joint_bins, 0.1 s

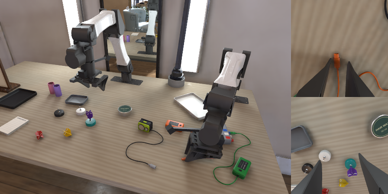R joints 1 24 73 82 91 1, 399 -297 127, 1 -2 -100, 0 100 -2, 75. L joints 9 54 51 70 83 110, 561 155 15, 5 -14 -99, -98 -19 -2, 33. Camera 1085 175 560, -81 -28 -52, -33 94 1

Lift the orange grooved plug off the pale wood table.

128 128 128 128 128 128 255 128 128 129 128 127 128 112
